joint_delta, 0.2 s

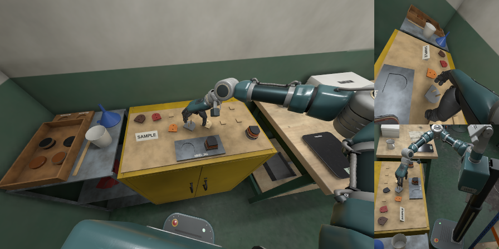R joints 99 29 -109 96 113 -41 -28, 515 57 101, -1 -1 -100, 13 99 -1, 72, tips 15 3 125, 24 90 126, 6 91 126, -10 40 66, -22 39 59. Torso joints 741. Base. Head 12 51. Camera 129 13 557, 62 13 -78, 20 -98 0

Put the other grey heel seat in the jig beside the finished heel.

R518454464478450555626501t500499500i500500500m500500500r500500501l501500501 T501 B500500500
